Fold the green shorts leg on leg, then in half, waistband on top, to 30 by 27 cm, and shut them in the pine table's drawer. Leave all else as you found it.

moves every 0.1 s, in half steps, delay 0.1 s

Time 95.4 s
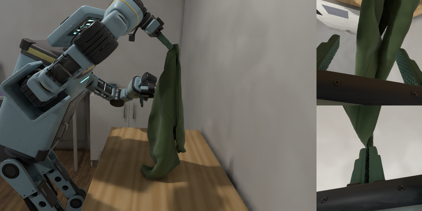C515 R514504500575564515480500598003e457502424 L498579543513547413599500514091e440593633

hold
hold
hold
hold
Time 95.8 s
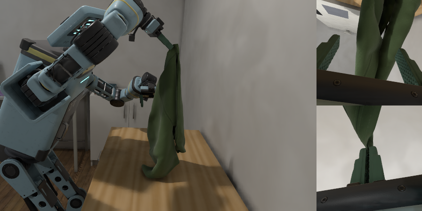C515 R514504500575564515480500598003e457502424 L498579543513547413599500514091e440593633

hold
hold
hold
hold
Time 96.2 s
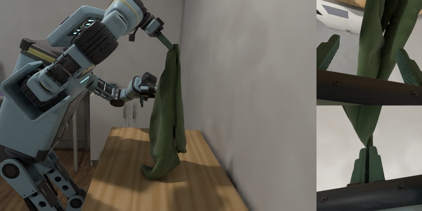C515 R514504500575564515480500598003e457502424 L498579543513547413599500514091e440593633

hold
hold
hold
hold
